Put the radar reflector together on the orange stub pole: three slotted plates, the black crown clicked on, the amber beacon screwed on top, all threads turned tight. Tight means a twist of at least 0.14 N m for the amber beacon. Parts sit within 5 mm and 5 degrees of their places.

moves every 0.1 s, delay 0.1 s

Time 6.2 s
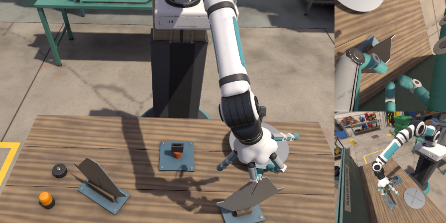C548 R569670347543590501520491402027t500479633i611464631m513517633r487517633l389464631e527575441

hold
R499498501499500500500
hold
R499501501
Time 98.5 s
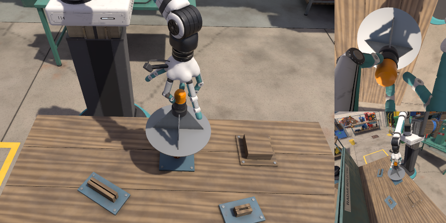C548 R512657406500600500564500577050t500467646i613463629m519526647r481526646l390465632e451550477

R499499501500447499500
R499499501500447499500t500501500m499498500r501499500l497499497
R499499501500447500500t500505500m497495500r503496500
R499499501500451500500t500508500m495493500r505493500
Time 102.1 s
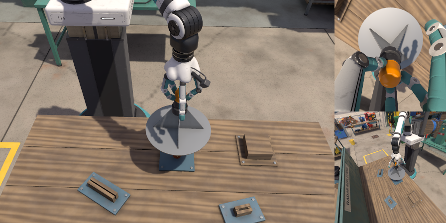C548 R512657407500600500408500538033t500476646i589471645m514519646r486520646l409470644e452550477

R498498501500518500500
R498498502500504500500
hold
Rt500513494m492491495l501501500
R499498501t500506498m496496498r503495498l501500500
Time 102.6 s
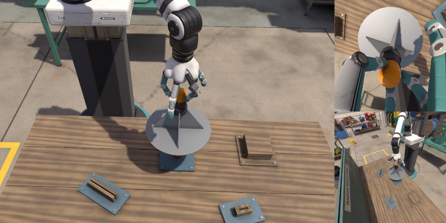C548 R512657407500600500420499561033t500476646i589471645m514520646r486520646l409470645e451550476

Rt500499500m501500500r501500500l499500500
Rr500501500
Rm501500500r499501500
Rt500500499m500501499
Rt500499499m501501499r499501499l501500500
Rt500495500i503499499m503505500r497504500l498499499
Rt500494500i512496494m504505500l489496493
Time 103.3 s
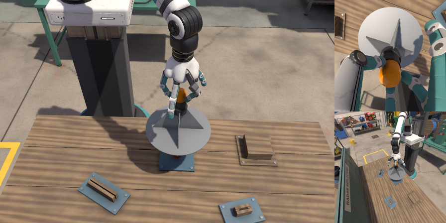C548 R512657407500600500420499561038t500473645i589471645m516521646r484522646l409470645e452550476

Rt500495501i513496492r497504501l484495489
Ri513496492r498502500l486495490
Ri512496491l489497492
Ri510497492l493498494
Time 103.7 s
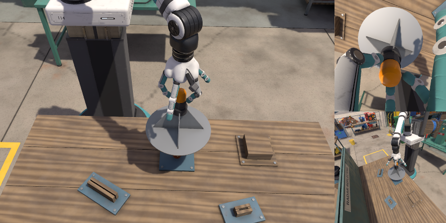C548 R512657407500600500420499561049t500467646i604466636m519526646r481526647l393465634e452550476

R499499501500487500500
R499499501500467500500i503499497l497499497
R499498501500454500500i504499496
R499498502500450499500
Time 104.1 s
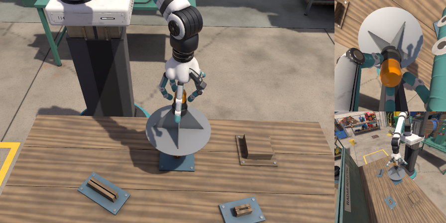C548 R512657406499600500403499524050t500467646i610464632m519526646r481526646l390464632e452550476

R499499502500449499500
R498499501500450500500l497499497
R499499501500450500500
R499499501500450500500
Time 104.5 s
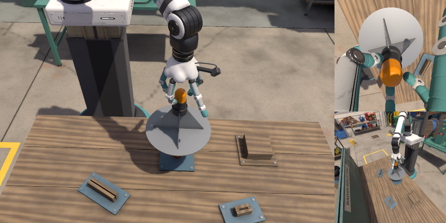C548 R512657407499600500409500459050t500467646i610464632m519526646r481526646l389464631e452550476

R499499501500449500500
R499498501500449500500i502499498m500501500l499499498
R499498501500450500500t500504500m498498500r502497500
R499499501500450500500t500507500m496495500r504495500
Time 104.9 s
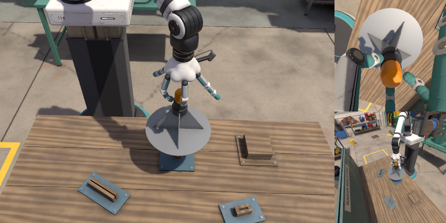C548 R512657407499600500462500407050t500467646i611464631m519526646r481526646l390464631e452550477

R499499501500463500500t500510500m494492500r506492500
R498499501500483500500t500505500i502499498m498497500r503496500
Rt500504500m497497500r503496500l496499496
Rt500506497m497496498r504496497l496499497
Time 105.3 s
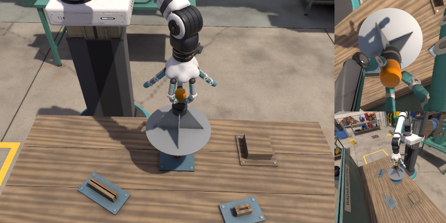C548 R512657406499600500505500400036t500475647i611464631m516522647r484521647l391464633e452550477

Rt500516491i498501502m492488493r509488492l499500499
Rt500522487i494502505m489484490r512484489l503501502
Rt500520489i492503507l506502505
Rt500522487m488483489r513483489l506502505
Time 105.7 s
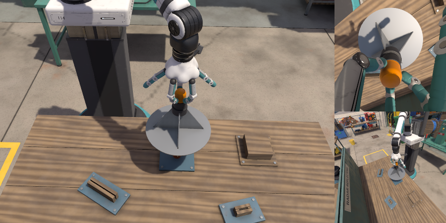C548 R512657406499600500504500400033t500477646i607465634m515520646r485520646l393465634e452550477

Rt500523486i494502505m487482488r514482488l506502505
R499498501500514499500t500524485i495502504l506502504
R499498501500535499500m486481488l506502504
R499498501500545500500t500526483m484480486r514479486l505502503
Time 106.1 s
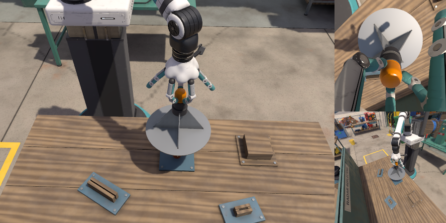C548 R512657406500600500489500401032t500477646i602467639m515520646r486520646l400467639e451550477

R499498502500542500500l506502503
R499498502500538500500l505502503
R499498501500537500500t500526483i499500500l505502503
R499498501500536500500r515479485l505502502
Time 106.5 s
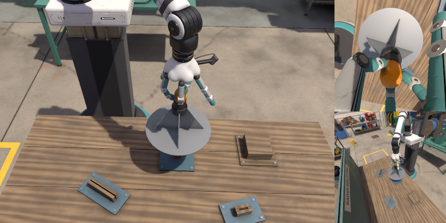C548 R512657407500600500428500430032t500478645i600468640m515520646r486520646l406470643e452550476

R499498501500536500500
R499498501500536500500i496501502m484480485l503501501
R499498501500537500500i494502503
R499498502499537500500
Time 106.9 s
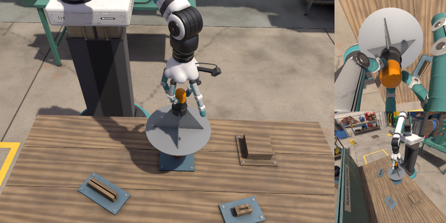C548 R512658406499600501404500471032t500478645i597469641m516520646r487520646l411471645e452550476

R499498502499536500500t500527483i495502503m482480485r513478486
R499498501500528500500i495502502m480481485
R498498501500514499500i496501502r510477486
hold
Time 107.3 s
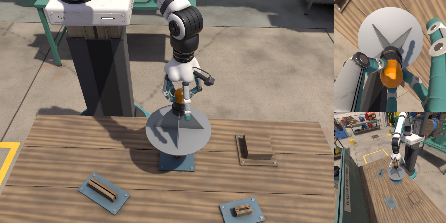C548 R512658407499600500401499515032t500478645i590471645m518518646r489521645l411471645e452550476

R499497501500501500500
Rt501526483m478483485r509477487
R499498501
hold
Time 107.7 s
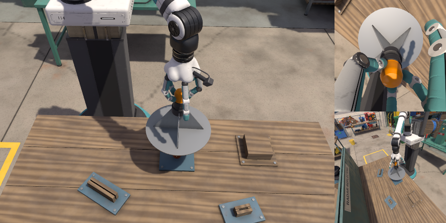C548 R512658407500600500401500516032t500478645i589471645m517519646r489521646l411471645e452550476

R498498501500508500500
R499498501500520500500t501526484m478483485r508476487
R499498501500521500500
R499498501500512500500t501526484m474486484r504475487
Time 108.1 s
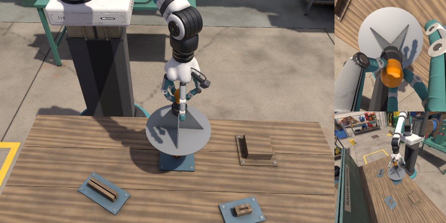C548 R512658407500600501405499532032t500478645i589471645m521517646r493522645l411471645e452550476

Rt501525484m471488484r501474487
Rt502524485m470489485r499474488
Rt502524485
R498498501499495500500t502524485m470490485r498474488
R498498501499483500500t502523485
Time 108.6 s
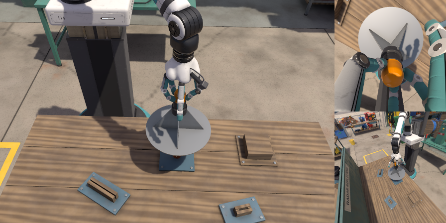C548 R512658407500600501406499535032t500478645i589471645m521516646r493522645l411471645e452550476

R499498501500481500500t502523486m470490485r499474488
R499498501500490500500t502524485m473488485
Rt501513494m489491494r505488495
Rt500499500m503498500r503501500
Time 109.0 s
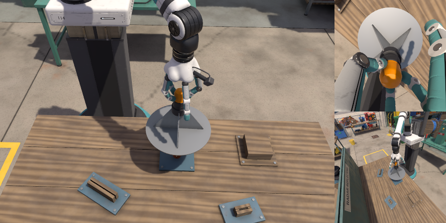C548 R512658406499600500401499513032t500478645i589471645m514520646r486520646l411471645e452550476

Rm503499500
Rr502501499
Rt500500499m501500499r501501499
Rm501501499r500501499
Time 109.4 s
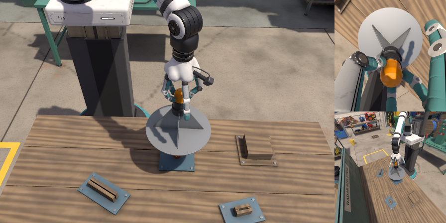C548 R512657407499600500401499515037t500475646i589471645m519520646r488523646l411471645e452550477

Rt500496500i502500499m503504500r497504500l498499499
Rt500490500i512496493m504508500r493507500l489496494
Rt500491501i513496492m502507501r493505501l484495491
Ri513496492m500504501l485495490
Ri511496492l488496491
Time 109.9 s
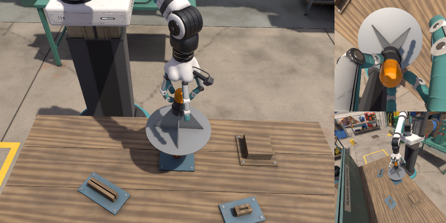C548 R512657407499600500401499515053t500466646i600468639m522527646r482528646l399467639e452550477

Ri509497493m499501500l491497493
Ri508497493r499500500l494498495
Rl497499497
hold
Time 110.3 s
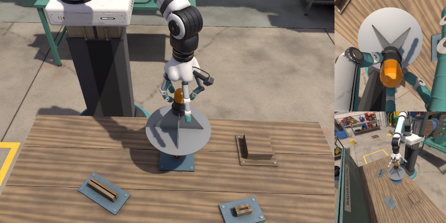C548 R512657407499600500401499515054t500465647i609465632m521528647r480528647l389464631e452550477

Rl499500499
hold
R499491501t500496500m502503500r498503500
R499478501t500494500m503505500r496505500
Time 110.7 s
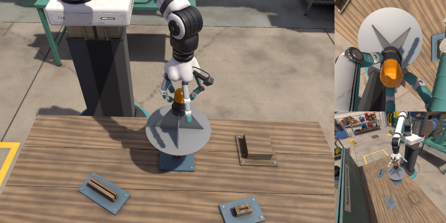C548 R512656407499600500401499515055t500464647i612463629m521529647r479529647l388464629e451550477

R496469505498500498500t500497500m501502500r498502500
R491467512493500494500t500496500m502503500r497504500
R486471518489500491500t500497500m502503500
R483477521487500490500t500497500r498503500
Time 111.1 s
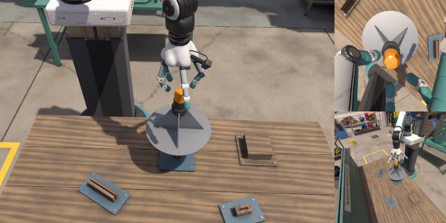C548 R510645409505600493401506515065t500459647i612463629m523532647r476533647l388464629e447542482

R484484520488500491500
R488489516490500492500
R492493510494500495500
R496497505497500498500
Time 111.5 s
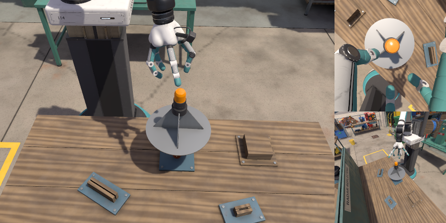C548 R504638416518595476403522512070t500457647i612463629m525535647r475535647l388464629e434529498

hold
hold
hold
hold
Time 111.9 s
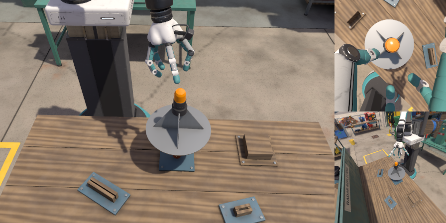C548 R504639417519595475403522512070t500457647i612463629m525535647r475535647l388464629e433528499

hold
R499498501
hold
hold
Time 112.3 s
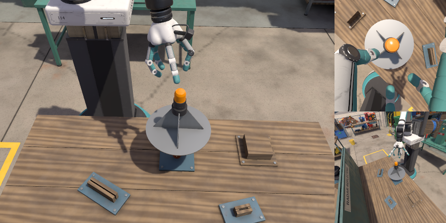C548 R504638417519595475403522512070t500457647i612463629m525535647r475535647l388464629e433528498

hold
hold
hold
hold
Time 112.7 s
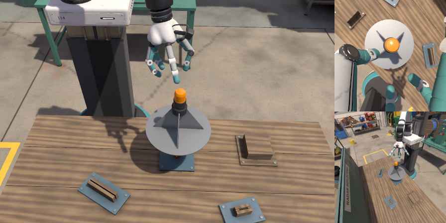C548 R504638417519595475403522512070t500457647i612463629m525535647r475535647l388464629e433528499

done
